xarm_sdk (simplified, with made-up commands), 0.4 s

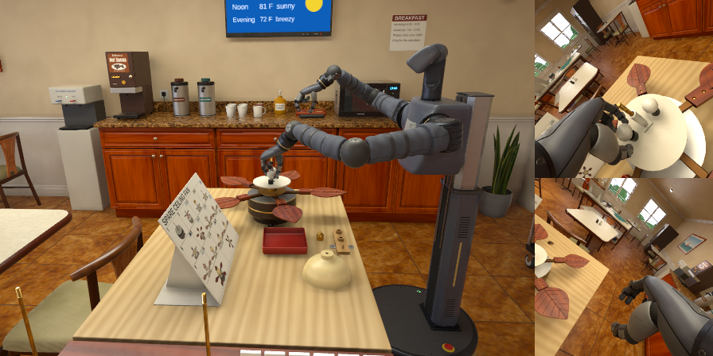R 520 -370 1174, 17 0 -99, 99 0 17, 41, tips 15 19 125, 24 75 125, 6 75 125, -10 40 66, -22 39 60. L 663 37 967, 0 -2 -100, -94 34 -1, 21, tips 9 -22 125, 20 -71 126, 7 -45 69, -10 -41 62, -22 -40 56. Base. Camera 573 1484 1437, 7 -95 -32, -100 -7 -1
right.set_servo_cartesian([520.2, -370.0, 1173.9, 170.2, 0.3, 90.1])
right.set_gripper_position(367)
right.move_thumb(14.9, 18.9, 124.6)
right.move_index(23.7, 75.4, 125.4)
right.move_middle(6.2, 75.3, 125.4)
right.move_ring(-9.9, 40.2, 65.9)
right.move_little(-21.6, 39.1, 59.9)
left.set_servo_cartesian([662.8, 36.7, 967.5, -179.5, -0.9, -109.8])
left.set_gripper_position(187)
left.move_thumb(9.4, -21.7, 124.7)
left.move_index(20.4, -70.9, 125.6)
left.move_middle(6.6, -44.7, 69.3)
left.move_ring(-9.8, -41.2, 62.2)
left.move_little(-21.8, -40.3, 56.5)
base.move(0.0, 0.0, 0.0)

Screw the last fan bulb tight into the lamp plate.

right.set_servo_cartesian([520.2, -369.9, 1173.9, 170.2, 0.3, 90.1])
right.set_gripper_position(365)
right.move_thumb(15.0, 18.7, 124.6)
right.move_index(23.6, 75.0, 125.4)
right.move_middle(6.2, 75.3, 125.3)
right.move_ring(-10.0, 40.2, 65.9)
right.move_little(-21.2, 39.1, 59.5)
left.set_servo_cartesian([662.9, 36.9, 967.4, -179.5, -0.9, -109.8])
left.set_gripper_position(6)
left.move_thumb(15.7, -34.9, 121.9)
left.move_index(16.3, -56.5, 123.0)
left.move_middle(6.6, -44.8, 68.6)
left.move_ring(-9.8, -41.1, 62.2)
left.move_little(-21.5, -40.4, 56.6)
